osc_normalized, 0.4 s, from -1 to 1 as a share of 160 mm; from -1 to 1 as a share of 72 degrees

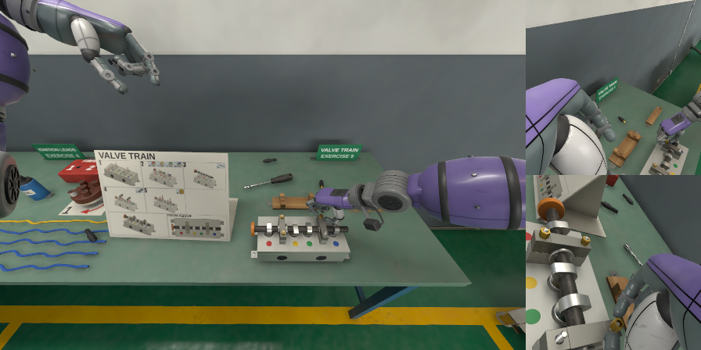R 430 -180 108, 3 4 -100, 65 76 4, 9, tips 17 30 106, 18 64 108, 6 44 74, -10 40 66. L 461 224 488, -41 -49 -77, -77 64 0, 25, tips 15 -19 125, 15 -75 125, 6 -43 74, -10 -40 66. Base. Head 0 42. Camera 117 0 575, 74 0 -67, 0 -100 0

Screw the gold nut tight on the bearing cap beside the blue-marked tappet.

[0.010, 0.005, 0.001, -0.001, -0.004, 0.225, 0.80, 0.000, 0.000, 0.000, 0.000, 0.000, 0.000, 0.000, 0.000, 0.000, 0.000, 0.000, 0.000, 0.000, 0.000, 0.000, 0.000, 0.000, 0.000, 0.48, 0.000, 0.000, 0.000, 0.000, 0.000, 0.000, 0.000, 0.000, 0.000, 0.000, 0.000, 0.000, 0.000, 0.000, 0.000, 0.000, 0.000]
